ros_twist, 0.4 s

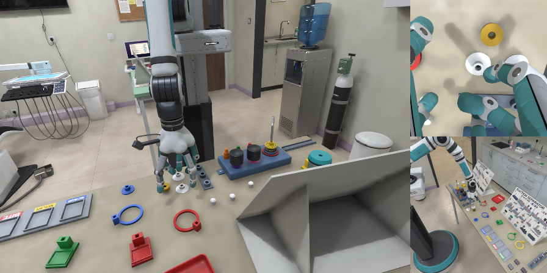R 551 -34 929, 0 0 -100, -77 64 0, 63, tips 0 -83 147, 21 -7 147, -8 -10 121, -13 18 146, -59 -19 151. Base. Camera 1064 8 1319, -87 7 -48, 12 99 -7

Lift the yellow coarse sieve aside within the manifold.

twist: {linear: {x: 0.000, y: 0.000, z: 0.000}, angular: {x: 0.00, y: 0.00, z: 0.00}}
gripper: {position: 0.068}
thumb: {thumb_x: 0.000, thumb_y: 0.000, thumb_z: 0.000}
index: {index_x: 0.000, index_y: 0.000, index_z: 0.000}
middle: {middle_x: -0.010, middle_y: -0.012, middle_z: -0.023}
ring: {ring_x: 0.000, ring_y: 0.000, ring_z: 0.000}
little: {little_x: -0.017, little_y: -0.006, little_z: -0.005}
cmd_vel: {linear: {x: 0.000, y: 0.000}, angular: {z: 0.000}}
